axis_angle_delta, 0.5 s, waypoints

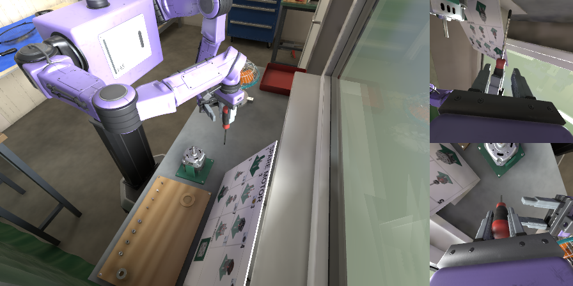R 492 32 214, 0 0 -100, -94 34 0, 30. L 446 67 174, 80 -60 -6, 60 80 -1, 46. Base. Camera 721 -513 755, -29 58 -76, 89 46 1

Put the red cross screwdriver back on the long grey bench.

right position: 0.0 0.0 -0.4; rotation: 0.01 -0.01 1.00 2.2; gripper: 0.0
left position: 4.3 -3.2 -0.3; rotation: 0.97 -0.25 -0.05 0.4
base: 0.0 0.0 0.0
